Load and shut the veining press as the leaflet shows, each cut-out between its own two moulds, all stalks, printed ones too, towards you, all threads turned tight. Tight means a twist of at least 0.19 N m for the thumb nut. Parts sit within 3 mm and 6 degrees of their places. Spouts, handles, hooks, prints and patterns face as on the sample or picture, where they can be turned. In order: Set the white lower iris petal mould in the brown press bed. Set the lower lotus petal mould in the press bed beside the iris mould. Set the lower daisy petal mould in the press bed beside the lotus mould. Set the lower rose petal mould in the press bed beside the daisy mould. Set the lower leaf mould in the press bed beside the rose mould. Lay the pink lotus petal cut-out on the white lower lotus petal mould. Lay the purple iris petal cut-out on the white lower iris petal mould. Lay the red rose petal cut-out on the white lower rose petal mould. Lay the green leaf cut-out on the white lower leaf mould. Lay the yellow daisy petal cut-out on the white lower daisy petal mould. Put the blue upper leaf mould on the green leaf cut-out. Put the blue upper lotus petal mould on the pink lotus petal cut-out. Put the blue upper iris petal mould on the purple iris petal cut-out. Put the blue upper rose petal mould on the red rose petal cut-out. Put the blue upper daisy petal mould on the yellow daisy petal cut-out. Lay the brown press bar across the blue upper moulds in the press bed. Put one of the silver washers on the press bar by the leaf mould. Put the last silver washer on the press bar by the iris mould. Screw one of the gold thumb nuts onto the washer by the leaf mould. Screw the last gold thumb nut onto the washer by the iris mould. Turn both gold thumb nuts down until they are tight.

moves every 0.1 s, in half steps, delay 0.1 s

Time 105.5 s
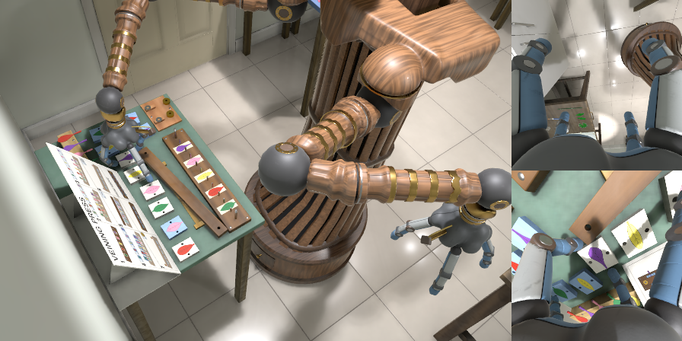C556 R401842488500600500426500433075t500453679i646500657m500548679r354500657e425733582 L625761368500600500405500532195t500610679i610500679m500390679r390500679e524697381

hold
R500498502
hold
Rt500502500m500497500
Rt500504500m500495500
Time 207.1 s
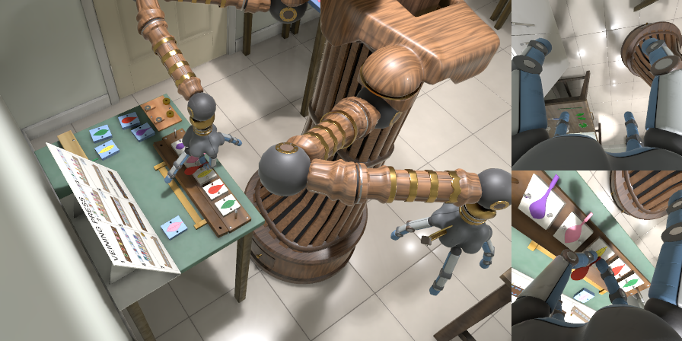C556 R478828470499600500558501418003t500489679i639500663m500511679r360500663e426718551 L625761367500600500405500532195t500610679i610500679m500390679r390500679e524697381

R582516454e513528413
R562518465500500498500e511526434
R537518481
R515516494
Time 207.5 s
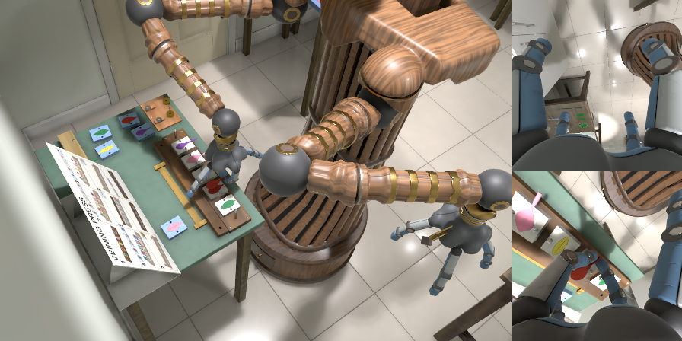C556 R491832462500600501558501419003t500489679i639500663m500511679r360500663e429723535 L626761367500600500405500532195t500610679i610500679m500390679r390500679e524696381

R504510501
hold
hold
hold
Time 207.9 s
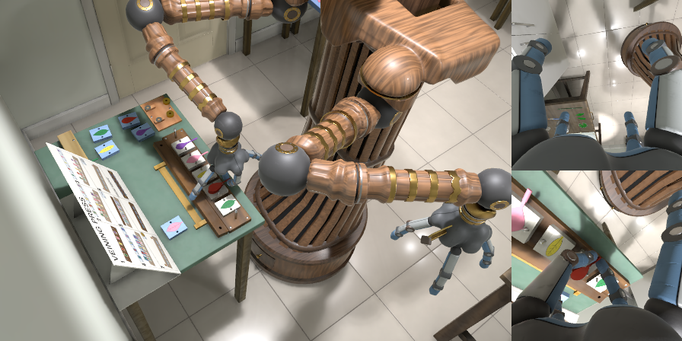C556 R492833461500600500558500419003t500489679i639500663m500511679r360500663e429724534 L625761368500600500405500532195t500610679i610500679m500390679r390500679e524696381

R500504502
R501510504
R501512504
R500510502
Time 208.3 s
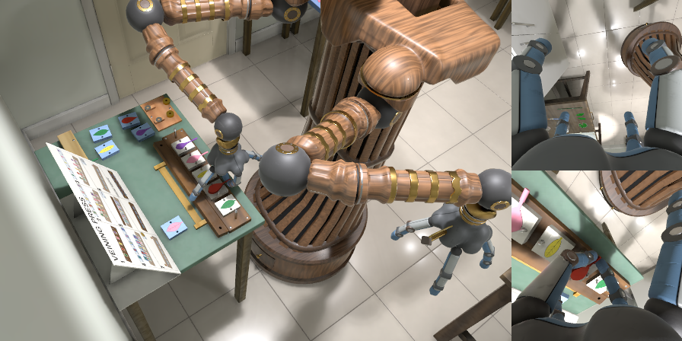C556 R492835461501600500558500419003t500489679i639500663m500511679r360500663e429725534 L626761367500600500405500532195t500610679i610500679m500390679r390500679e524696381

R500508502
R500508502
hold
hold
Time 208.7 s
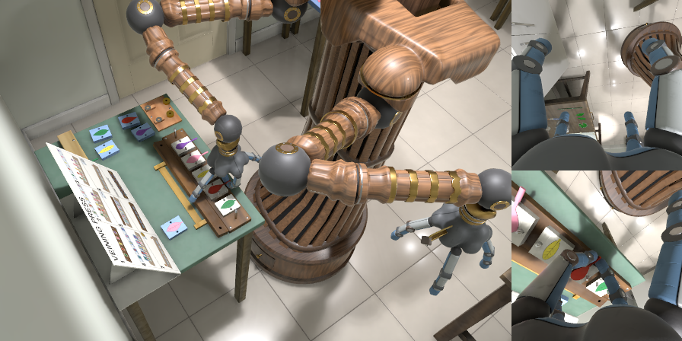C556 R492837461500600500558500419003t500489679i639500663m500511679r360500663e429727534 L626761367500600500405500532195t500610679i610500679m500390679r390500679e524696381

hold
Rt500501499m500499499
Rt500501500m500499500
Rt500499500m500501500
Rt500498500m500502500
